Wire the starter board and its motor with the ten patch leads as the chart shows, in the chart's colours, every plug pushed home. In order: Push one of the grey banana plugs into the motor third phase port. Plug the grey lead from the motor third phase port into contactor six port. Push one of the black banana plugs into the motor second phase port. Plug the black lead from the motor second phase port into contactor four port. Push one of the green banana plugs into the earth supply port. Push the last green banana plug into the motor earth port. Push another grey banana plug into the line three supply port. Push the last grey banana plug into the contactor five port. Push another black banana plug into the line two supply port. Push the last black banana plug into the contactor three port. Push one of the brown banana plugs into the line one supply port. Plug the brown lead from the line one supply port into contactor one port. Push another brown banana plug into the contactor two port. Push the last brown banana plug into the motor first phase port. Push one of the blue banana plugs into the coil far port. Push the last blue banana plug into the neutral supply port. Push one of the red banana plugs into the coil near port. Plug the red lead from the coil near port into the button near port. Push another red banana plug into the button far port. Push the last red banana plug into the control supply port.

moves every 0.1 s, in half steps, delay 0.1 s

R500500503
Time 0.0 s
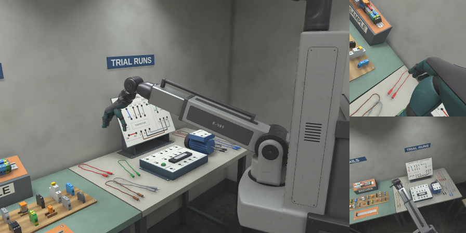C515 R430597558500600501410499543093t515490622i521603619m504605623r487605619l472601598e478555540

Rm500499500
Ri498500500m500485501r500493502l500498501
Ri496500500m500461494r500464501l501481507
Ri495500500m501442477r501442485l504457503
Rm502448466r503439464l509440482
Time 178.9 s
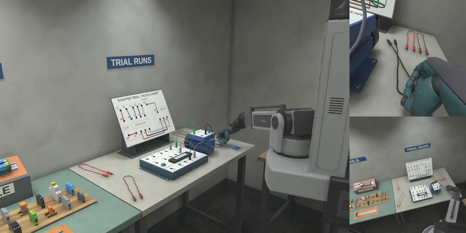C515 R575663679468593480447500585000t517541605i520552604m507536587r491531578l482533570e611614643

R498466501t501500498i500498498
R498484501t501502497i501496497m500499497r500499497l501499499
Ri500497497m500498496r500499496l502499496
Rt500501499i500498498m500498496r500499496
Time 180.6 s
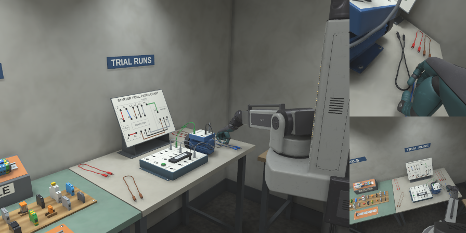C515 R578665679493600494433500574001t518533604i519562605m507536586r491532579l482532570e606610639

R485526507500500497500
R488528504
R496522501
R497516500
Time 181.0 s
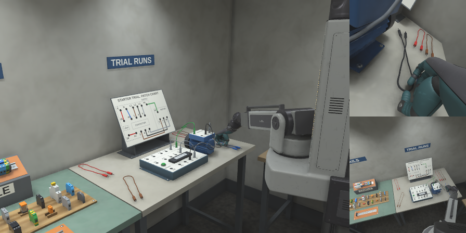C515 R576669680494600494433501574001t518533604i519562605m507536586r491532579l482532570e604614640

R497510500
hold
hold
hold
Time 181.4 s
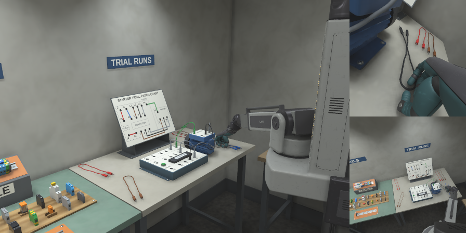C515 R576671680494600494433500574001t518533604i519562605m507536586r491532579l482532570e604616640

hold
R498502501
hold
R499504498
Rt500503500i500497499
Rt500505500i500496499
hold
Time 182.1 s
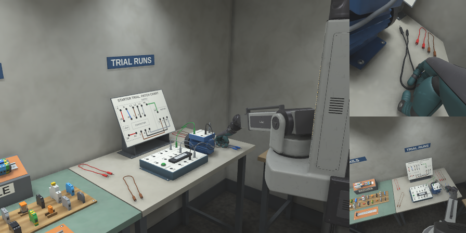C515 R576672679494600494433500574000t518534604i519561604m507536586r491532579l482532570e604616640

Ri501496499
Ri501496500
Rt500502501i501496500
Ri500496499
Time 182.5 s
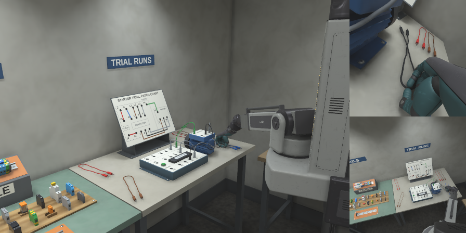C515 R576672679494600494433500574000t518538603i520556603m507536586r491532579l482532570e604616640

Rt500503501i500496499
Rt500503500i501496498
Rt500503500i501496499
hold
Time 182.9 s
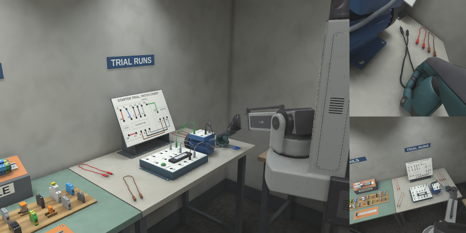C515 R576672679494600494433500574000t518540604i520553603m507536586r491532579l482532570e604616640

Rt500503500
hold
R498500501
R498496501498500501500
R498478501
R498452501t500499499i500498498
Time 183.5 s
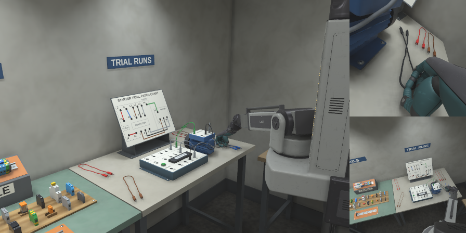C515 R576671679494600494433500574000t517541605i520552604m507536586r491532579l482532570e604616640

R498440501t500502497i500496496m500500499r500499498l500500499
R498442501501500502500t501504496i501494495m500499496r501499496l501499497
R498458501t501507496i501493495m500498496l502499496
R498482501m500498496r500499496l502499496
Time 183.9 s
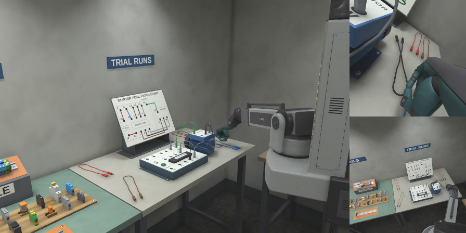C515 R576660680493600494433500574000t517540604i520551602m507536585r491531578l482532569e605606640

Rt501506497i501496497m500498496r500499496l502500496
Rm500499496r500499496l501499496
R497500500m500499496r500499496l501499496
Rm500499496r500499496l500499496
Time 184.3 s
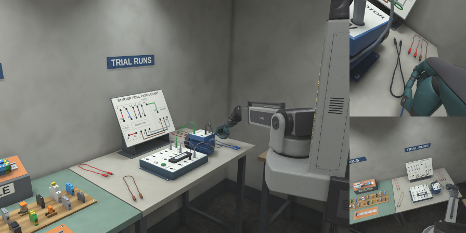C515 R576657680493600494433499574000t517541604i521550601m507534580r492530574l484531564e605605640

R493488501498502501500t501504497i501498498m500499498l500500499
R485468504t501499499i500504500m500501503r500501502l500501504
R466464512497506505500t500493501i499511502m500503509r500501503l500501505
R441474522492514512500t500491501i498512503r500501503l499502509
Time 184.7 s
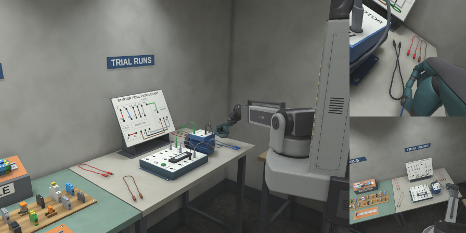C515 R575654680492599494434500575000t517541603i521552602m507533577r492529571l484530561e604602640

R421490530487522518500m499503506r500501503
R408502536485526525500t500497500i499503501r500501503
R404512534484528528500r499501503
R407518531485528525500i499500500m500500501l500501502
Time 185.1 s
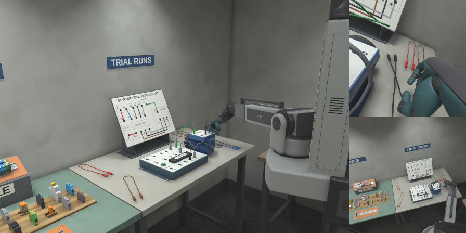C515 R559651686478597487445499584002t517532604i519563604m506536586r492531576l482532569e594601647

R417524528486526521500
R428530522489522519500
R446538513493514513500
R467542506496506508500
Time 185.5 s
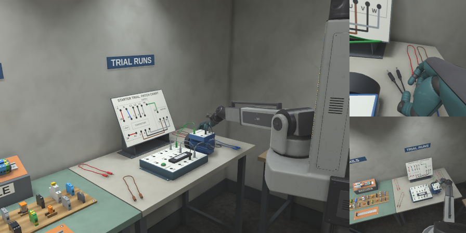C515 R540656692460590483462501592002t518533604i518563604m506536587r491532579l482532570e582608652

R484534503500502503500
R494516499
hold
hold
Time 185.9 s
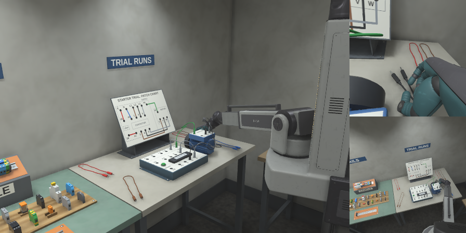C515 R536662692456588483464501593002t518533604i518563604m506536587r491532579l482532570e579615653

hold
R489506506
R480512514
R474516516
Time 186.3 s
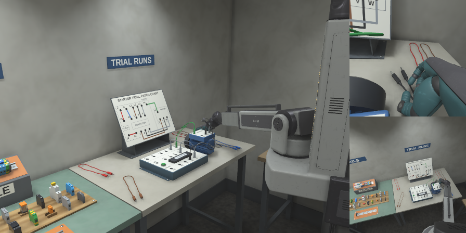C515 R534663693456588483464501593002t518533604i518563604m506536587r491532579l482532570e578615653

R476516514501500502500
R476516514
R477516513
R482516509
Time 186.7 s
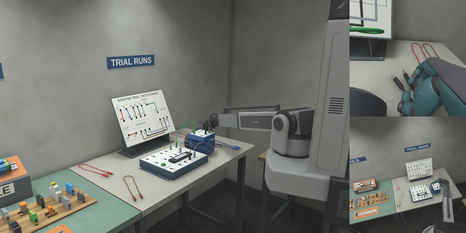C515 R529666696455588483464500593002t518533604i518563604m506536587r491532579l482532570e574619657

R488518502
R493520498
R497518497
R499516496
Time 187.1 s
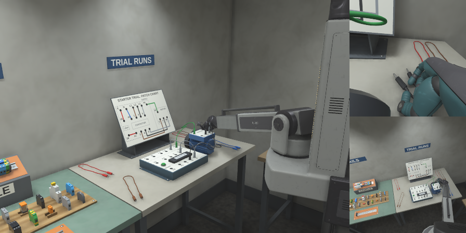C515 R527670697455588483464500593002t518533604i518563604m506536587r491532579l482532570e571622658

R499516496
R497516497
Rt500503500i500498501
Rt500504501i500497501
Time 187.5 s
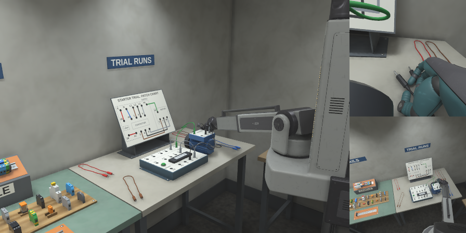C515 R527671696455588484464499593001t518533603i519562603m506536587r491532579l482532570e571624657

Rt500504501i500497501
Rt499503501i500497501
Rt499502501i500496500
Rt498502501i500496500
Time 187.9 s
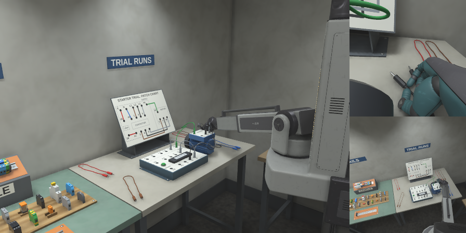C515 R527672696455588484465499593000t519537603i519557603m506536587r491532579l482532570e571624657

Rt498503501i500496499
Ri500496499
Rt499503501i501495498
hold
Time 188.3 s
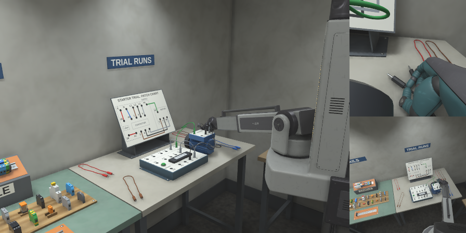C515 R527672696455588484465499594000t519539603i520554603m506536587r491532579l482532570e571624657

hold
Rt499501500i501497498m500500499r500499499
Rt499504498i501495496m500499496r501499496l501499497
Rt499506497i501493495m500498496l502499496
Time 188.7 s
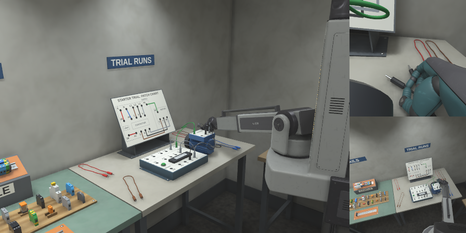C515 R527672696455588484465500594000t519539603i520553603m506536586r491531578l482532570e571624657

R497506500t499506498m500498496r500499496
R498500501m500498496r500499496l502499496
R497490500m501498496r500499496l501499496
R497480500m501499496r500499496l501499496
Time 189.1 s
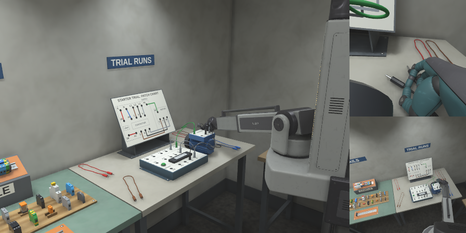C515 R527672696456588483464500593000t520540602i522552603m506534582r492530575l483531566e571624657

R500472500t498504499i499495497m500499496r500499496l501499496
R500472500t498502500i498497498m500499496r500499496l501500497
R498478501m500500497r500499496l500501499
Rr500500497
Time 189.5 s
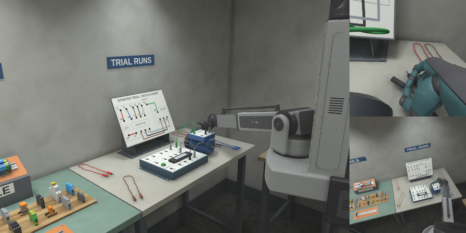C515 R527666696456588483464500593000t519540603i520553604m507532576r492529570l484530560e572619657

Rm500501500l500501502
hold
Rm500500501
Rr500500499
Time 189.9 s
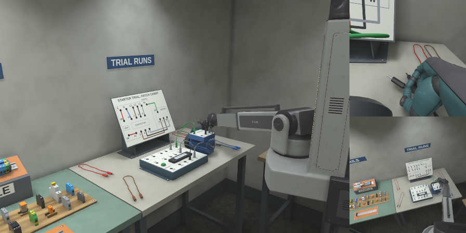C515 R527665696455588483464500593000t519540603i519553604m507533576r492529569l483531561e571618657

hold
R500500500
R503500503
R505500506500502500500
R509500508
R510490510502502499500
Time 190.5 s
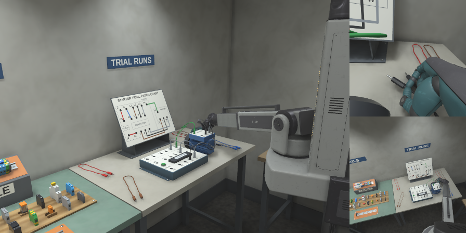C515 R528665697455588483465500594000t519540603i519553604m507533576r492529569l483531561e572618657

R510476510503502500500
R510456510505502503500
R513434510508504504500
R514412511513504503500
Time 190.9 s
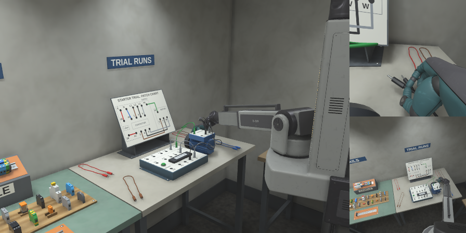C515 R530662699455588485466498594000t519540603i519553604m507533576r492529569l483531561e574614658

R515392509515502506500
R515378509516502507500
R514372511518502506500t499503499i501495496
R514370511518502506500i501494496m500500499r499500498l501500500
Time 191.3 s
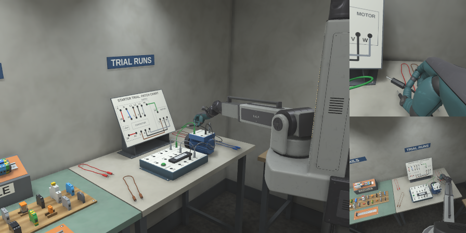C515 R534638701451587496469486594000t519540603i519553604m507533576r492529569l483531561e579598655

R513368510518504506500t500504498i502494495m500500497r500500497l501500499
R512368508519504508500t500505498i502493495m500500496r500500496l501500498
R511368507519502508500i501493494m500500496l500500498
R509368505519500508500t498505497r500500496l500500498
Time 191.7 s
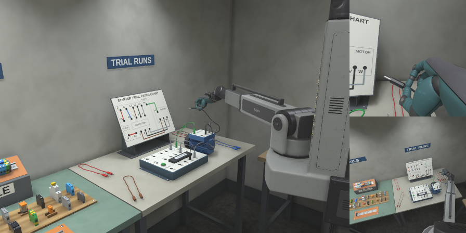C515 R537609704447584509472472592000t520541603i523553603m507533573r492529567l483531559e582578651

R505368503518500506500i497495496m500500498
R504368502519502505500
R503368500521502506500
R500370500519500508500
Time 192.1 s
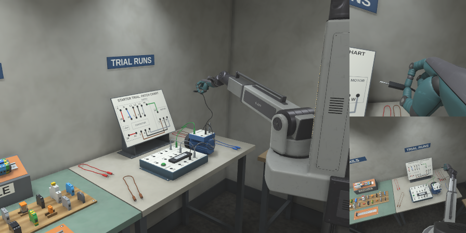C515 R540580705444580521474459588000t518540603i523551602m507533571r492529564l483531557e585559649

R499368498519500508500t500505497
R495368494519500508500t500506497
R491368489518498506500t500504498i498497498m500500501l501500501
R485370484518496506500m500500503r499501501l501500503
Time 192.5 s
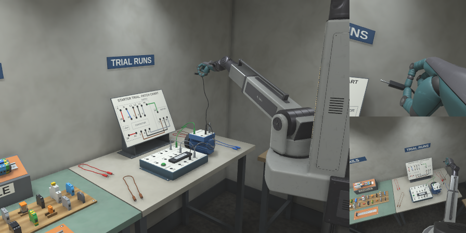C515 R540552705440574532477446581000t518540604i523551602m507533570r492529564l483531557e586540646

R478370479518496506500m500500504r499501502l501500504
R472374471518496506500i499495496
R465378464518494506500t501505497m500500501r500500499l501500502
R458390457516492507500t502506497i501494496m500500499r500500497l501500500
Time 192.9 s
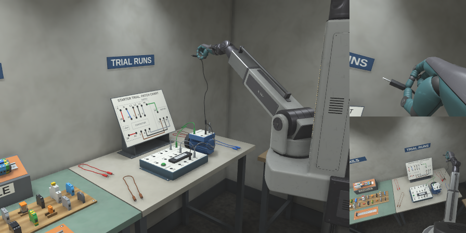C515 R536523700437567539477435573000t516540604i520552603m507533574r492530567l483531559e584521642

R451404449513490507500m500500497r500500496l501500499
R446424443509488505500l500500498
R440442435508486504500
R432462429507486505500m500500498
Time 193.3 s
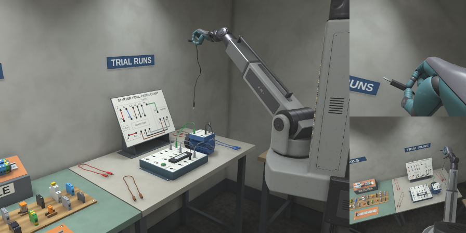C515 R527502689432560541475428564000t516540603i520552603m507533572r492529565l483531558e578508634

R427482423505484503500i501494495r500499498
R423496418504482502500
R417506413501482502500
R414516410498480501500
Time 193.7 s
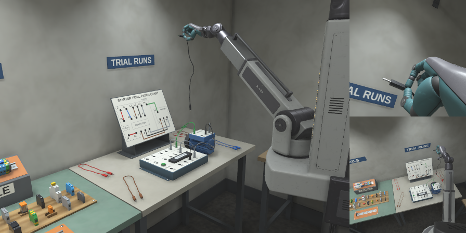C515 R512496672426557535470424558000t517540604i522551602m507533570r492529564l482531557e569505624

R413522405497478500500i499495497
R413528405497478497500
R413532405497478497500
R413536405496478498500t503507496
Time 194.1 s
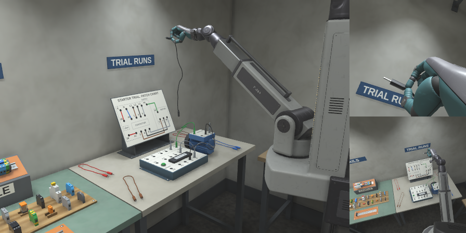C515 R493501652422558524461425554000t516540604i520552603m507533570r492529563l482531557e557509612

R413540405495478497500
R415542407496478495500
R415542407496478495500
R415542407493478495500i501494495
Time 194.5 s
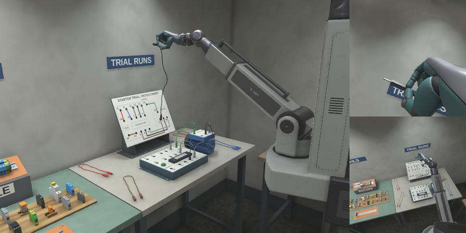C515 R475509630421560510452427549000t516540604i520552603m507533570r492529563l482531557e544514601

R416542409493478495500
R416542409495478494500
R417542407495480491500t501505497i499496497
R417542407494480492500t501504498m500500503r499501501l501500502
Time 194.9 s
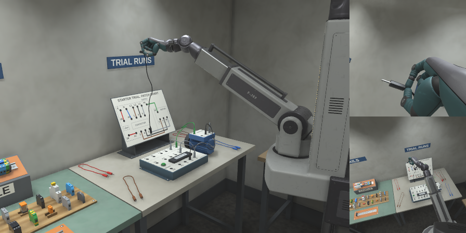C515 R457517609422563496442431543000t517540604i522551602m507533570r492529563l482531557e531520591

R419542409495480494500m500500504r499501502l501500504
R421542412497482493500t502505498i501495497
R426542415497482493500t502506497i501494496m500500501l501501501
R433548423495484491500t503507497m500500499r500500498
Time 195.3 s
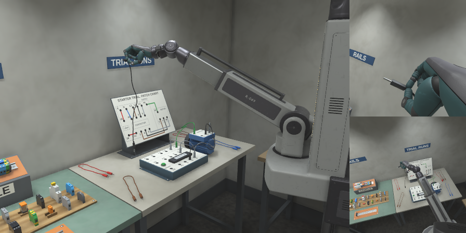C515 R440526589427567484433436536000t516540603i520552602m507533573r492529566l482530559e515524580

R443552433495486491500m500500498r500500497l501500499
R452562441495488491500t501504497i499496497
R459572449495490491500t501504498m500500501r499500500l501500502
R464584455496492488500m500500503r499500501
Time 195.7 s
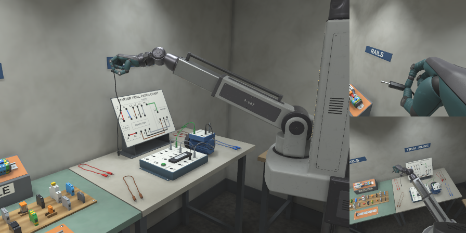C515 R427538572434571474425441531000t517540604i522551602m507533572r492529565l483531558e503531572

R469598461494492487500t502505498
R476598468494494487500t502506497i501495496m500500501r500500499
R483590475497496487500t503507497m500500498r500500498l501500500
R489574483497496490500t503507496i501494495m500500497r500500497l501500499
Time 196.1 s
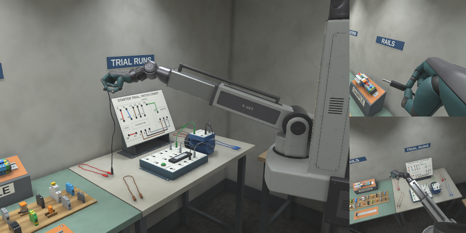C515 R421556564441575469419448529000t516540604i520551602m507533574r492529567l482531560e495544567

R494556489497496493500t502504498i500496497m500500498
R501534494498498494500t502505497
R504514499t502503499i500497498m500500501r500500499l501500501
R507502505m500500502r500500501l501500502
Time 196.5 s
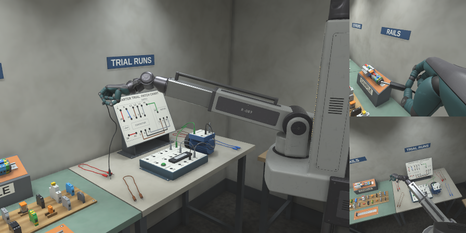C515 R419571560448578466415455527000t517540604i521551602m507533572r492529565l482531558e493553566

R508498509500502500500m500500503l501500503
R506498508r499500502
Rm500501502l501501503
hold
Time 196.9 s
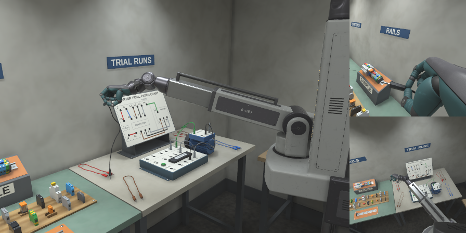C515 R421571560448578466415455528000t516540604i521551602m507533575r492529567l483530560e494553566

hold
hold
hold
R502498506
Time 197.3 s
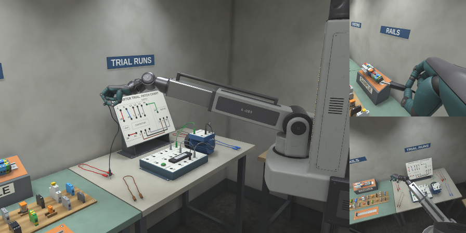C515 R421571560448578466415455528000t516540604i521551602m507533576r492530568l482531561e494553566

Rm500500501
hold
hold
hold
